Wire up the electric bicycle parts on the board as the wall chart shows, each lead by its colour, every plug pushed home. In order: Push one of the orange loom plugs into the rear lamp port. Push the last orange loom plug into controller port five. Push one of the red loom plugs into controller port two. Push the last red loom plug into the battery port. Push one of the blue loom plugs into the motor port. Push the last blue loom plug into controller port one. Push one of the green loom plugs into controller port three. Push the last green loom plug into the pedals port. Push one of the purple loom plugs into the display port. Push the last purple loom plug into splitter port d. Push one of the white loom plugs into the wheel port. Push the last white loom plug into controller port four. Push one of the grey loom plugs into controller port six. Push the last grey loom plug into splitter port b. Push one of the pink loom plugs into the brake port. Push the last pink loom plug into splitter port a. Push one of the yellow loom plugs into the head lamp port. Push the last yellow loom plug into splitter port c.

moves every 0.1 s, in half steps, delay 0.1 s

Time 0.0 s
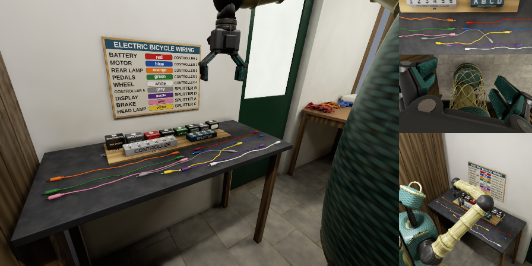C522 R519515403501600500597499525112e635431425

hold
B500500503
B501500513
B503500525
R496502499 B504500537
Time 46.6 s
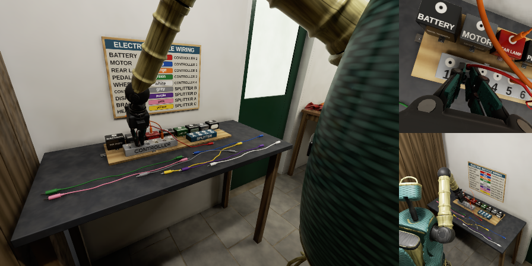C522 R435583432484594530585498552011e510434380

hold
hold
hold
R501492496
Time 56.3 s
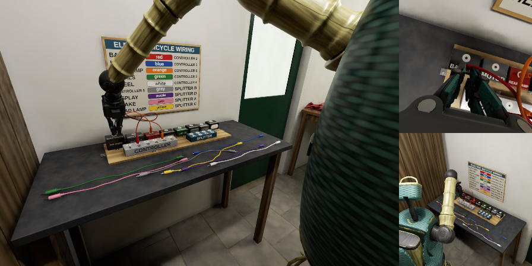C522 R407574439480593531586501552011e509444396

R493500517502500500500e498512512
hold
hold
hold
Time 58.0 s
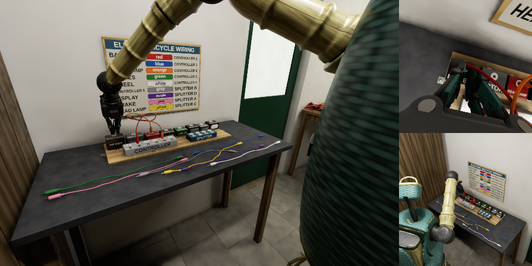C522 R404575442480592534585499552011e507448397

R497506495504498501500
R498508498
R500510500
R500512500
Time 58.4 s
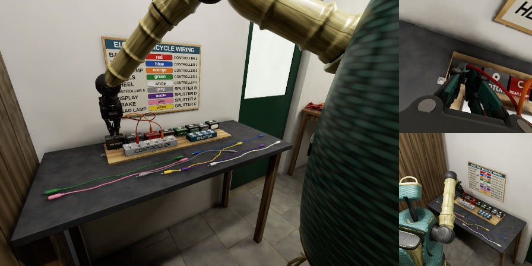C522 R403576441480591536585498553011e506448395

R500512498496500497500
R500510500489500494500
R500512500485500491500
R502516500489500494500
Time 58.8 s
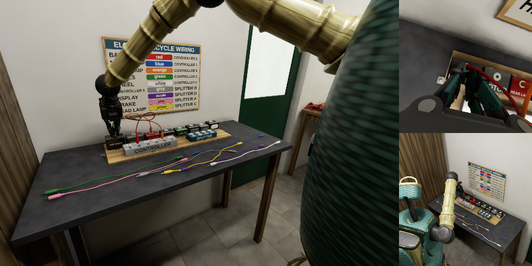C522 R403577441483593532585498553011e506451400

R502520498493500495500
R501524496
R501528496
R500528498
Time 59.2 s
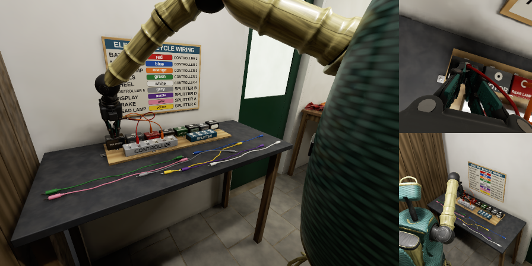C522 R403579441484594530585498552011e506453401

R500502500498500500500
hold
hold
hold
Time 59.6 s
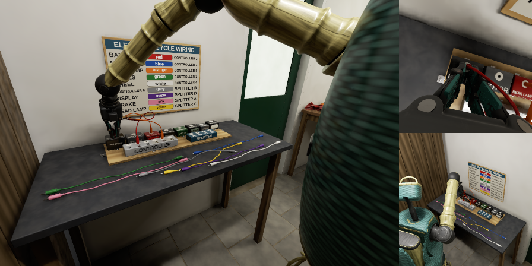C522 R403579441484594530585498552011e506453401

hold
hold
R502500498498500498500
R502498498
hold
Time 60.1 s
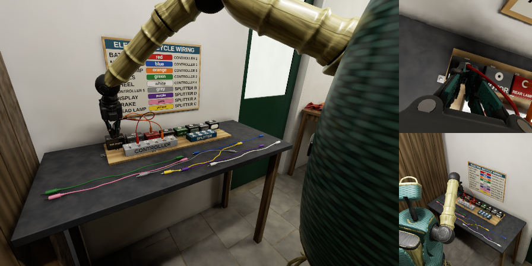C522 R403579441484594529585498552011e506453401

hold
R502498498500500500510
hold
hold
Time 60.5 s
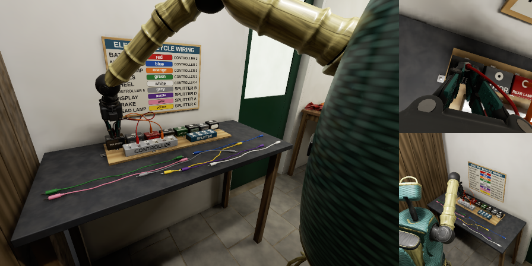C522 R404579441484594529585498553021e507452402

hold
R500490498
R503476492
R507452485498502500500
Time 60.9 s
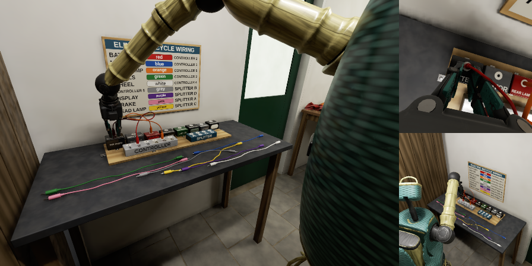C522 R404577441484594529585498553021e507452401

R512426476494504501500
R516410468487510504500
R519408461479516504500e550440525
R523418453471520505500e556446536
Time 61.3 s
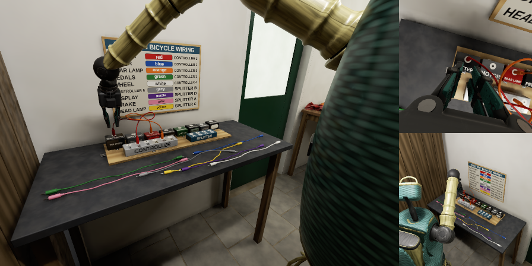C522 R407559434484596522589504546021e515438402

R528430448468522507500e557450534
R533444439468524507500
R537458431468522507500
R541472428466522508500
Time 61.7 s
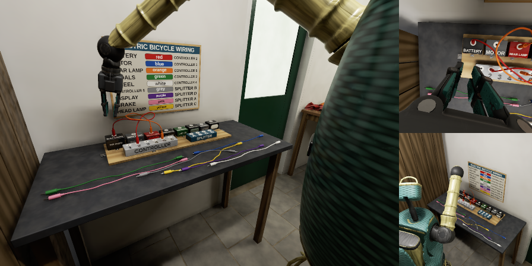C522 R413548423481598506594516531021e524430406

R547486429466522508500
R554498436468522507509
R562504450468522507500
R571510464466522506500e570494573
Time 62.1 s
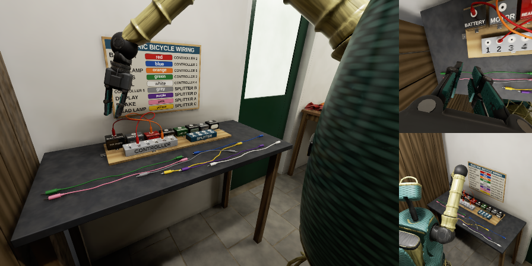C522 R423546409475596488596527510030e535422412

R580516486466522506500e580504589
R582522505468522507500e584518598
R580526518468522507500e589530605
R579528526468522507500e595544608
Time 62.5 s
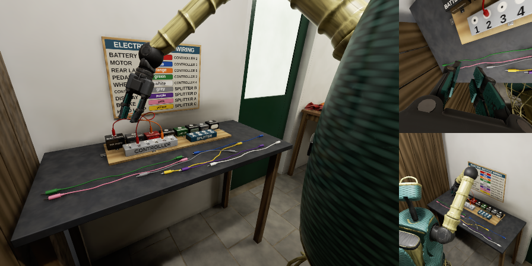C522 R440550407466590471594532488030e551422428

R580528532468522509500e603554608
R579528536468522509500e607564604
R578528538468522507500e612572599
R577528536468522507500e618580592
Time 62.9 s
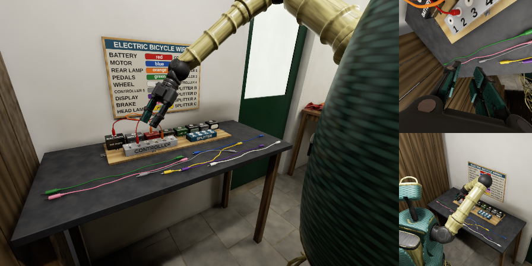C522 R457556414455579458588532465030e572432450

R577528536470522507500e621586583
R579530536470522507500e627596575
R579530536470522507500
R579530536470522507500
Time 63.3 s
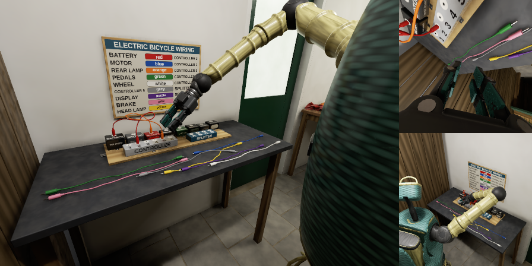C522 R474562422443566451579526444030e598450468

R577532536468522507500
R577534534470522509500
R577538534470522507500
R573548533470522507500
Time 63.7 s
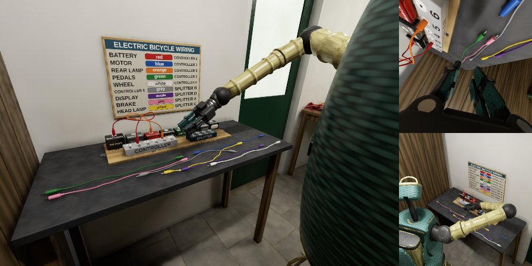C522 R492570430430549448565514425030e634479477

R564556530470522507500e602608496
R551564523475518506500e568584494
R532564516481514505500e535566496
R513556506489510504500e518554499
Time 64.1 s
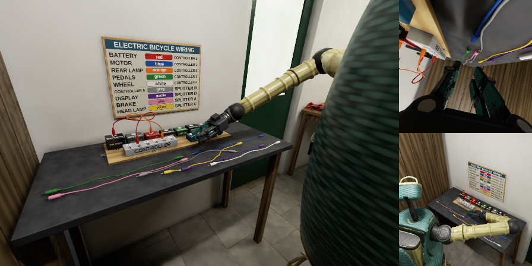C522 R503581435422537450555502416030e649495476

R504540501e504536501
R502522500e496518501
R500508500498500500500e500510500
Re500504500
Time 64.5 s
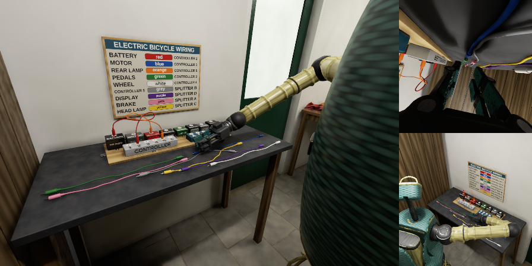C522 R504589436420534451552500415030e650503476

R498500498500500500500
hold
R500500498
hold
hold
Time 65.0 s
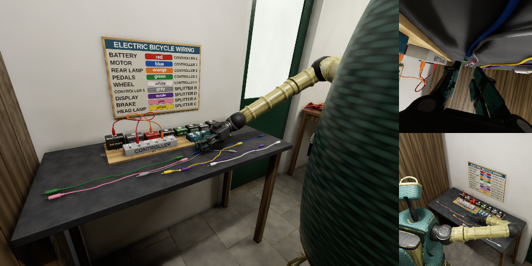C522 R504589436420534451552500414030e651503476

hold
R495512503500500500488
R491522506500498500500
R493526505
R498524502
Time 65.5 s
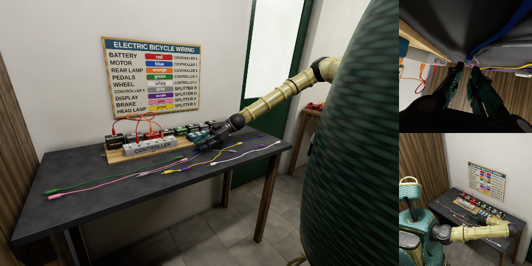C522 R503592437420534450553500415018e648505477

R500518500
R500510498
R500508498
hold
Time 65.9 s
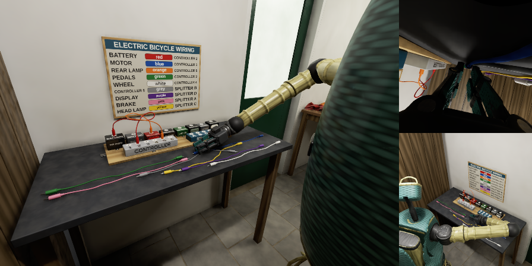C522 R503595437420534450553500415018e647506477

R500508500502500498482
hold
hold
hold
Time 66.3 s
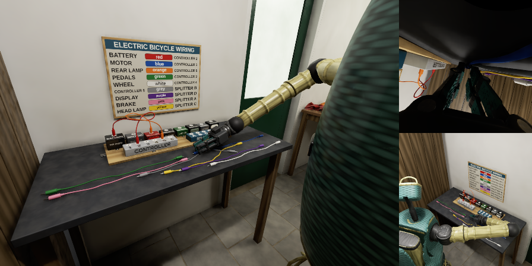C522 R503595436420534450553500415012e647506477

hold
hold
hold
R498490502
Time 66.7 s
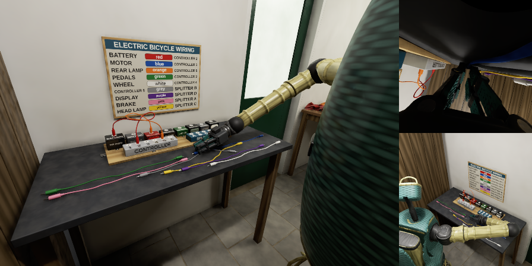C522 R503595436420534450553499415011e647506477

R494470499506498499500
R480444488512492500500
R464430473518484501500
R444440460522478500500
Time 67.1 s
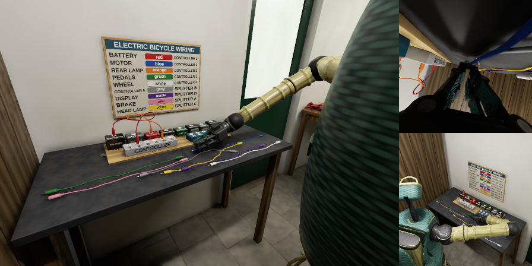C522 R501589436421536450555503416011e646501477

R431462453527476499500
R425478452529476499500
R426486450531476499500
R426490446530474501500
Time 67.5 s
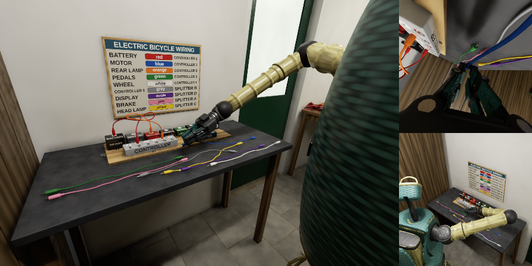C522 R488580427430546445568518429011e626486479

R426492446528476501500
R426494448529476499500
R426494448531476499500
R426494446531476499500
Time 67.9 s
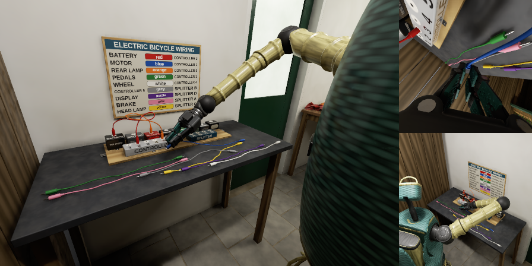C522 R472578417441558444580531448011e599472476

R427494444529476499500
R427496444528476501500e377440438
R428496447530476501500e383442428
R428496447530476501500e385442417
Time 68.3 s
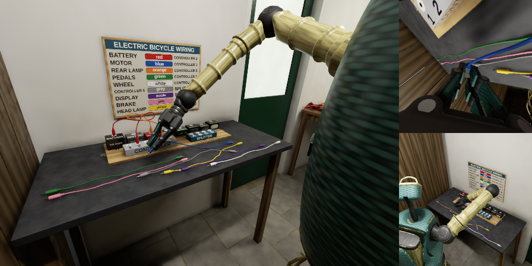C522 R456577405451570448587540472011e571458464

R429494445531476499500e387442407
R427494444531474499500e390446399
R433496454530476501500e402452397
R468496488528476501500
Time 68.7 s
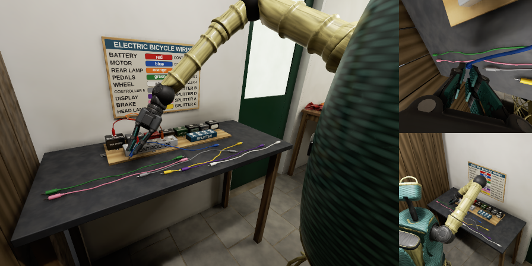C522 R439577393461582457590544502011e541444440

R506494523528476501500
R537494545528476501500
R554498552531476499500
R558498553531476499500
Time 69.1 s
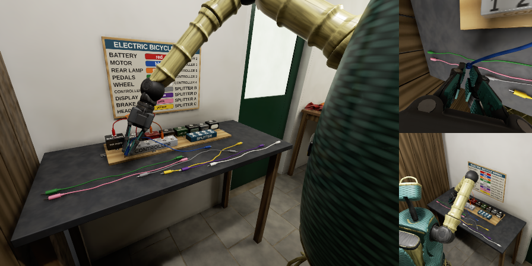C522 R440576397467588467588542524011e540437433

R560496551531474499500
R560498551531474499500
R560500553531476497500
R560500553531476497500
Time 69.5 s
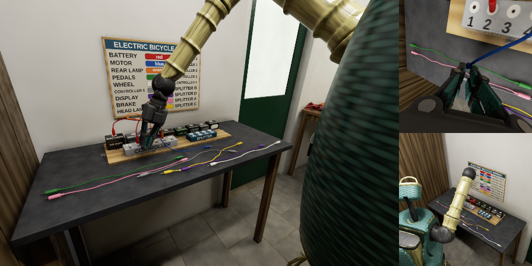C522 R452575408471594481580535548011e543426426

R555498555531476499500
R548500561529476499500
R537502567529476499500
R510504571531474499500
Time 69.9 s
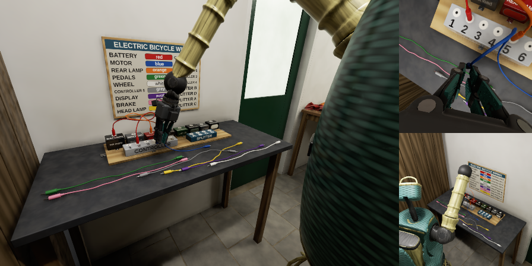C522 R464575421473596497570522568011e545418418

R482506568531476499500
R449508560529478499500
R421508555524482500500
R407506557516488501500e453542500
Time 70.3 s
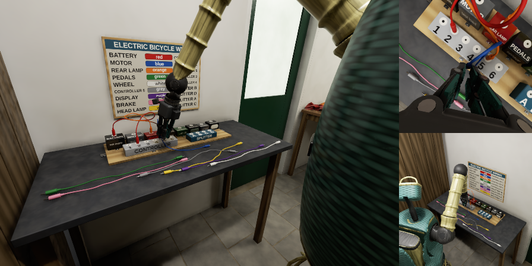C522 R461576435473596512556505583011e538419410

R405504556508494501500e470552531
R407502557e478556543
R411500553
R421498545
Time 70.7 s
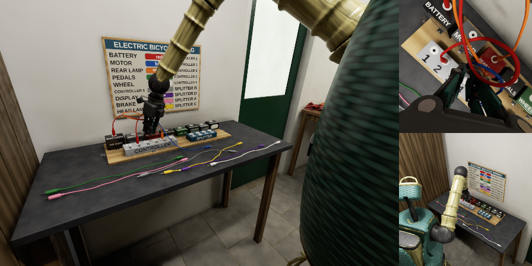C522 R442577447473595517551499586011e530429414

R436500537
R457500527
R473500517
R484498507
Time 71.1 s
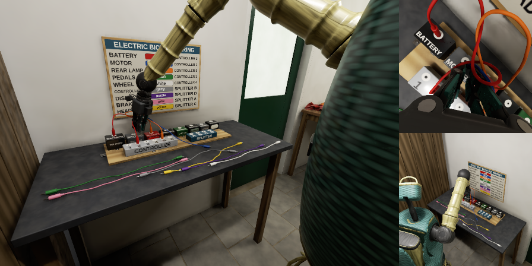C522 R428577455472595517551499586011e527439420

hold
R500500500
hold
hold
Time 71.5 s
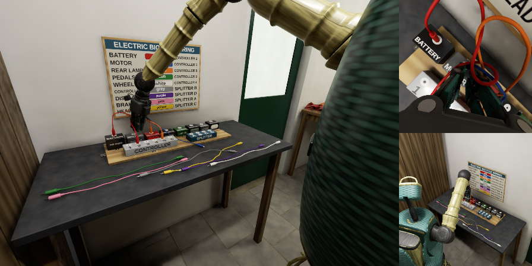C522 R426577456472594517551499586011e526440421

hold
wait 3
R498500498
R497502493501500504500
R497504491501500506500
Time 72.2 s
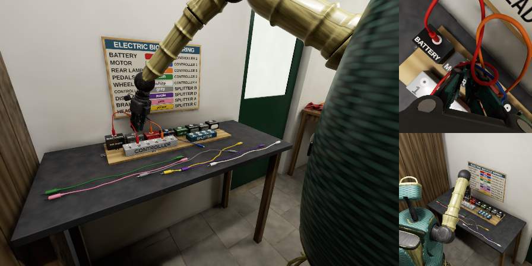C522 R425577456471594517551499586011e526440421

R497504491501500506500
R499504494
R498508498
R500510500
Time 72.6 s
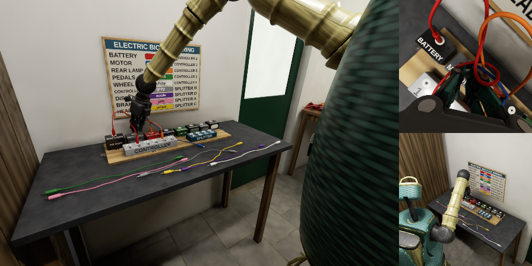C522 R425578455468593518551501586011e525440419

R500512500
R500512500
R500514500
R498516500
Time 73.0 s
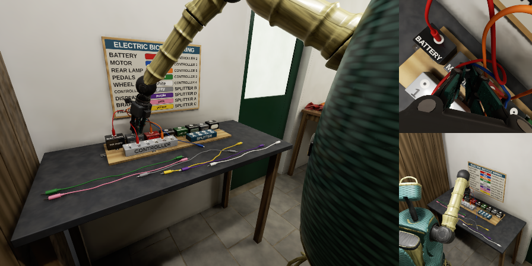C522 R425580455468593518551501586011e524441419

R498520500
R498522500
R500526500
R500524500
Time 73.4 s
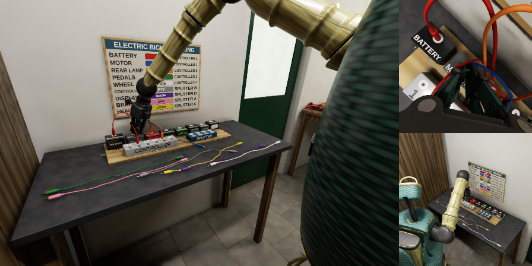C522 R425582455467592519551501586011e523442419

R498502500498500498500
hold
hold
hold
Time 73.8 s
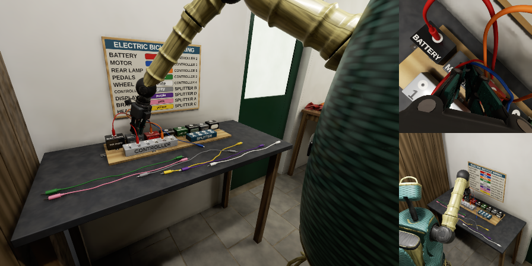C522 R425581455468593518551501586011e523441419

hold
hold
R500500498
R500498498
hold
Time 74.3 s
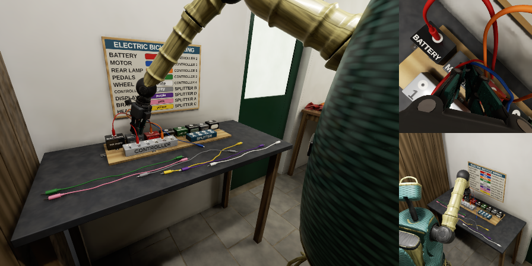C522 R425581455467593518551501586011e524442419

hold
R500498498498500500510
hold
hold
hold
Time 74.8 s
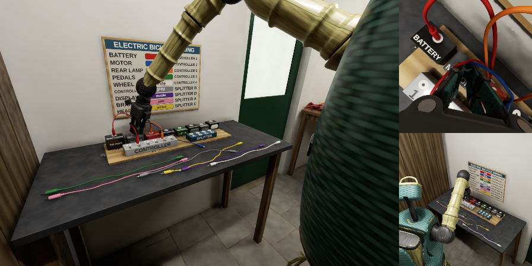C522 R425581455468593518551501586021e524442419

R502490498
R507476495
R516452491500500498500
R525430486499498496500
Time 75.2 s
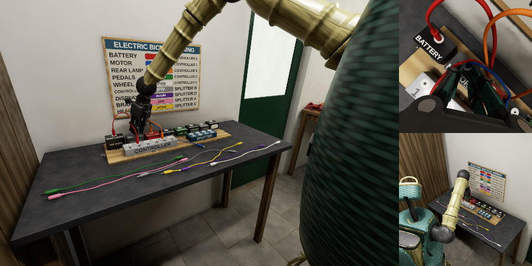C522 R426578454468593518551501586021e526437418

R530410481496496487500
R537404476494494477500
R539406466491490470500
R545412451490488466500e540462501
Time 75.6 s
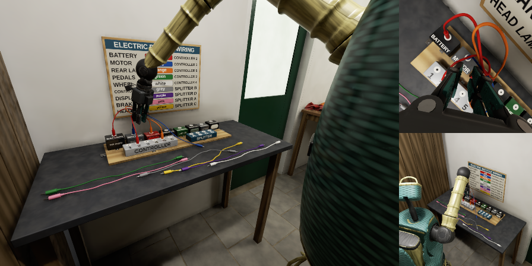C522 R432562451476596515549499587021e534428418

R550430438490488464500e526468490
R554450424490488464500e512474480
R559474419488490463500e500484478
R567494422488490463500e495490481
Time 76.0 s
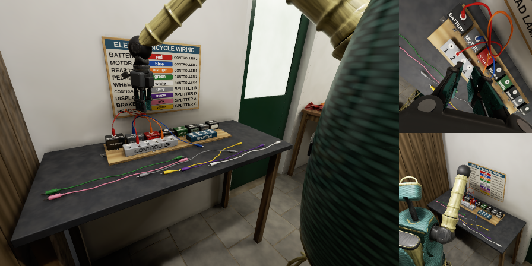C522 R443547438499600507540494591021e540420416

R577512443489488461515e493500495
R588526475489488461500e496512511
R592536508488490463500e495524526
R589542534488490463500e492536535
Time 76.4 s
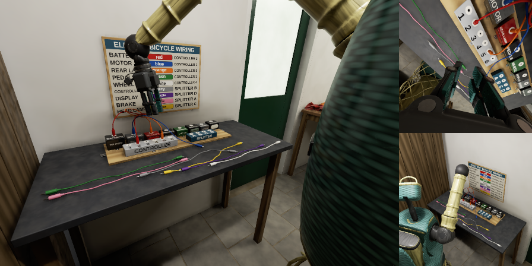C522 R459548426524597501531491595035e540419414

R583544549489488461500e485544540
R577546556491488462500e481550539
R577548558491488462500
R579548559490488464500
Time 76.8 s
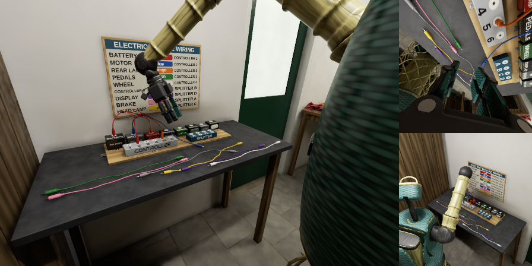C522 R478558437552585496520493598036e537430424

R577550558490488464500
R575554556490488464500
R568564551490488464500e468576529
R559572545492490464500e463586528
